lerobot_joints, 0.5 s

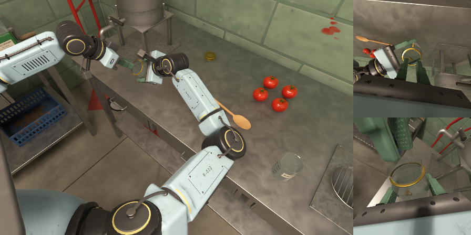R joints 59 46 -45 88 -95 56 -63, 612 -207 150, 55 61 -57, 80 -20 56, 69. L joints 96 -2 -83 62 84 -58 12, 570 -170 222, 39 -54 -75, 81 58 0, 21. Torso joints 239. Camera -18 -310 688, 59 -3 -81, -6 -100 -1
{"right_j1.pos": 59.0, "right_j2.pos": 45.7, "right_j3.pos": -45.5, "right_j4.pos": 88.3, "right_j5.pos": -95.5, "right_j6.pos": 56.1, "right_j7.pos": -63.3, "right_grip.pos": 63, "left_j1.pos": 96.5, "left_j2.pos": -2.5, "left_j3.pos": -82.5, "left_j4.pos": 61.9, "left_j5.pos": 84.0, "left_j6.pos": -58.5, "left_j7.pos": 12.0, "left_grip.pos": 19, "t1.pos": 239.5}

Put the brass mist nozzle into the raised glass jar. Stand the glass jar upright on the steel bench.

{"right_j1.pos": 57.2, "right_j2.pos": 43.4, "right_j3.pos": -41.6, "right_j4.pos": 75.9, "right_j5.pos": -82.9, "right_j6.pos": 59.3, "right_j7.pos": -72.1, "right_grip.pos": 54, "left_j1.pos": 102.1, "left_j2.pos": 11.1, "left_j3.pos": -79.7, "left_j4.pos": 79.1, "left_j5.pos": 88.0, "left_j6.pos": -64.5, "left_j7.pos": 16.8, "left_grip.pos": 19, "t1.pos": 238.8}
